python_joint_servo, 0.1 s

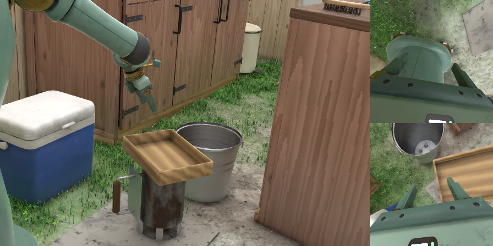R joints 49 56 -29 73 57 -84 -72, 582 -604 435, 10 -43 -90, -97 -25 1, 77. L joints 95 -6 -115 117 93 -90 155, 266 -49 482, -21 0 -98, 0 -100 0, 110. Torso joints 8. Camera -967 -278 1022, 89 -27 -38, -26 -96 8
right.servo_j([0.862, 0.976, -0.511, 1.266, 1.003, -1.465, -1.249])
right.gripper.move(0.077)
left.servo_j([1.662, -0.102, -2.015, 2.037, 1.622, -1.574, 2.711])
left.gripper.move(0.110)
torso.move(0.008)

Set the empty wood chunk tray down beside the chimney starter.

finish()
